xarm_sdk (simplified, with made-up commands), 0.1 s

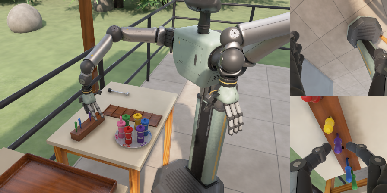R 613 -305 112, 0 -1 -100, -26 97 -1, 25, tips 0 -22 145, 23 102 130, 0 21 147, -23 102 129. L 336 448 437, 0 0 -100, 0 -100 0, 126, tips 0 76 145, 23 -74 147, 0 -74 147, -23 -74 147. Base. Camera 974 967 974, -44 -74 -50, -86 50 1
right.set_servo_cartesian([612.8, -305.3, 112.5, -179.7, -0.4, -164.9])
right.set_gripper_position(171)
right.move_thumb(0.0, -22.3, 144.8)
right.move_index(23.0, 102.3, 129.5)
right.move_middle(0.0, 20.9, 146.9)
right.move_ring(-23.0, 102.3, 129.2)
left.set_servo_cartesian([336.3, 447.9, 437.4, 179.9, 0.1, 0.0])
left.set_gripper_position(850)
left.move_thumb(0.0, 75.7, 144.9)
left.move_index(23.0, -74.1, 146.5)
left.move_middle(0.0, -74.1, 146.5)
left.move_ring(-23.0, -74.1, 146.5)
base.move(0.0, 0.0, 0.0)

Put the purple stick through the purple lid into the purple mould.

right.set_servo_cartesian([612.8, -305.4, 112.5, -179.7, -0.4, -164.9])
right.set_gripper_position(107)
right.move_thumb(0.0, -17.3, 144.8)
right.move_index(23.0, 101.5, 129.6)
right.move_middle(0.0, 14.9, 146.9)
right.move_ring(-23.0, 102.1, 129.4)
left.set_servo_cartesian([336.4, 447.9, 437.4, 179.9, 0.2, 0.0])
